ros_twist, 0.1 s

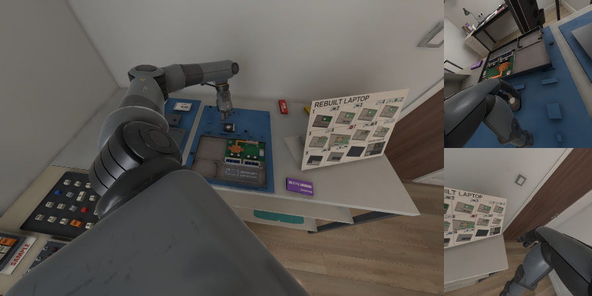R 582 -241 373, 0 0 -100, 100 0 0, 96, tips 17 -13 122, 29 106 123, 6 107 125, -18 107 121. L 503 498 55, 8 19 -98, 36 91 20, 49, tips 17 -2 124, 27 -90 125, 6 -44 75, -13 -40 66. Base. Head 48 55. Camera 99 54 604, 39 43 -82, 74 -68 0

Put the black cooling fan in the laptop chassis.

right_twist: {linear: {x: 0.000, y: 0.000, z: 0.000}, angular: {x: 0.00, y: 0.00, z: 0.00}}
right_gripper: {position: 0.096}
right_thumb: {thumb_x: 0.000, thumb_y: 0.000, thumb_z: 0.000}
right_index: {index_x: 0.000, index_y: 0.000, index_z: 0.000}
right_middle: {middle_x: 0.000, middle_y: 0.000, middle_z: 0.000}
right_ring: {ring_x: 0.000, ring_y: 0.000, ring_z: 0.000}
left_twist: {linear: {x: 0.016, y: -0.112, z: 0.001}, angular: {x: -0.30, y: 0.15, z: -0.48}}
left_gripper: {position: 0.044}
left_thumb: {thumb_x: 0.000, thumb_y: -0.016, thumb_z: -0.020}
left_index: {index_x: 0.000, index_y: 0.022, index_z: -0.026}
left_middle: {middle_x: 0.000, middle_y: 0.000, middle_z: 0.000}
left_ring: {ring_x: 0.000, ring_y: 0.000, ring_z: 0.000}
cmd_vel: {linear: {x: 0.000, y: 0.000}, angular: {z: 0.00}}
head: {pan: 0.00, tilt: 0.00}
